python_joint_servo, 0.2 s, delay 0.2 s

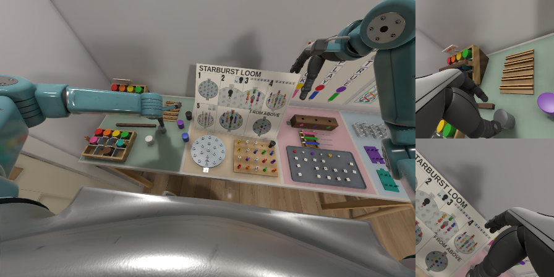R joints 60 37 -31 119 43 -110 44, 495 -222 331, 0 0 -100, 100 0 0, 96, tips 15 -12 123, 21 106 124, 4 106 125. L joints 80 46 -107 107 37 -84 120, 478 277 86, 0 0 -100, -71 -71 0, 26, tips 15 -18 125, 16 -75 126, 7 -43 74. Torso joints 365. Base. Camera 115 8 604, 49 6 -87, 11 -99 0
right.servo_j([1.046, 0.640, -0.544, 2.072, 0.757, -1.919, 0.764])
right.gripper.move(0.096)
right.move_thumb(0.015, -0.012, 0.123)
right.move_index(0.021, 0.106, 0.124)
right.move_middle(0.004, 0.106, 0.125)
left.servo_j([1.392, 0.797, -1.864, 1.872, 0.637, -1.474, 2.102])
left.gripper.move(0.026)
left.move_thumb(0.015, -0.018, 0.125)
left.move_index(0.016, -0.075, 0.126)
left.move_middle(0.007, -0.043, 0.074)
torso.move(0.365)
base.move(0.000, 0.000, 0.000)

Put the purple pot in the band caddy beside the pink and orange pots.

right.servo_j([1.044, 0.640, -0.544, 2.073, 0.757, -1.918, 0.765])
left.servo_j([1.362, 0.542, -1.833, 1.664, 0.684, -1.510, 2.127])
left.gripper.move(0.027)
